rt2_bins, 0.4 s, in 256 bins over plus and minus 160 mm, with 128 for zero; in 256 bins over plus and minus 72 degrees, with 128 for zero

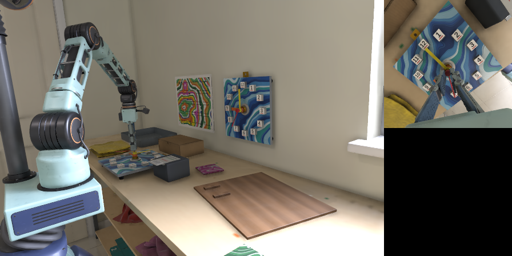R 388 390 101, 0 0 -100, -47 -88 0, 14. Base. Camera -68 -820 404, 54 82 -18, 83 -56 -7

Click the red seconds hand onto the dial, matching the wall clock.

0 129 127 127 128 128 128 255 128 128 128
